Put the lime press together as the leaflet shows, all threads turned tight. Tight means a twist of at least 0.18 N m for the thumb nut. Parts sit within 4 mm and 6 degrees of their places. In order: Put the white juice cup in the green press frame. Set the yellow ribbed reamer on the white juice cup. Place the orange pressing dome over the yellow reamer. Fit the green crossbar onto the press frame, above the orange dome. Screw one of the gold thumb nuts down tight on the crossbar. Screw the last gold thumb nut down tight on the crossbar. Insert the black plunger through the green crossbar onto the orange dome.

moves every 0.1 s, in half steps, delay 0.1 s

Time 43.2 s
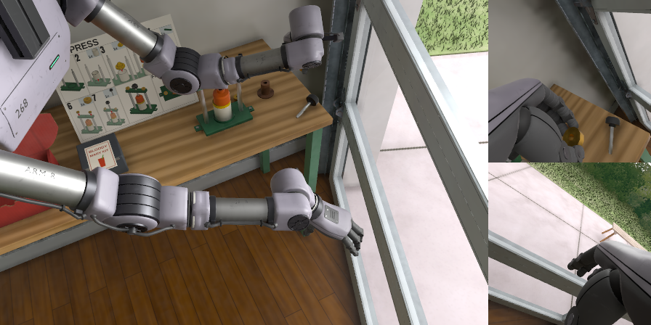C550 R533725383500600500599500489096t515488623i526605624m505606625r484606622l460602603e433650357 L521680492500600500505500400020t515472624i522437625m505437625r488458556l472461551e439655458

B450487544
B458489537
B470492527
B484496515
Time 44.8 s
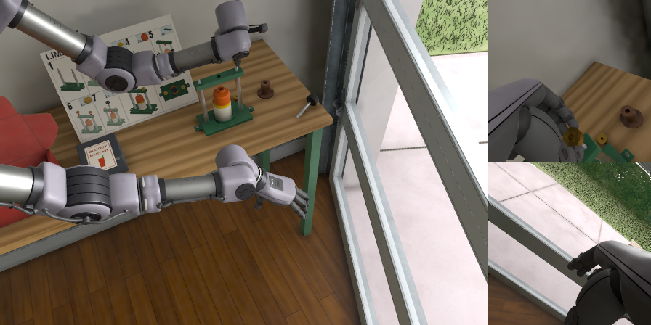C550 R509725401500600500600500504096t515488623i526605624m505606625r484606622l460602603e417650361 L483686506500600500517500401020t514472624i522437626m505437625r488457556l472460550e410655460

hold
hold
hold
hold
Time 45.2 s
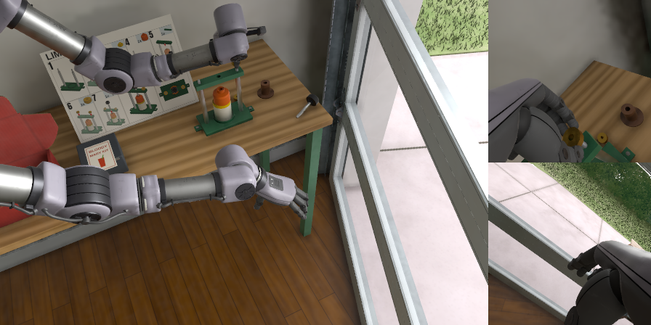C550 R509725401500600500600500504096t515488623i526605624m505606625r484606622l460602603e417650361 L483687506500600500516500401020t514472624i522437626m505437625r488457556l472460550e410656460

L502498499
hold
hold
hold
L500510500
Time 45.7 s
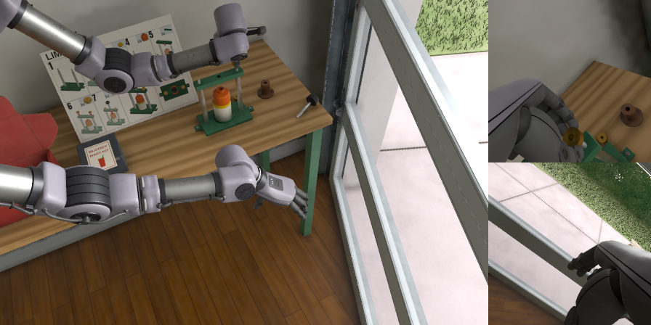C550 R509725401500600500600500504096t515488623i526605624m505606625r484606622l460602603e417650361 L483686506500600500516500401020t514472624i522437626m505437625r488457556l472460550e410656460

L502520499497500499500
L499522498
L500518500500502500500t503483495i499510497m500507498
L500510500502512499500
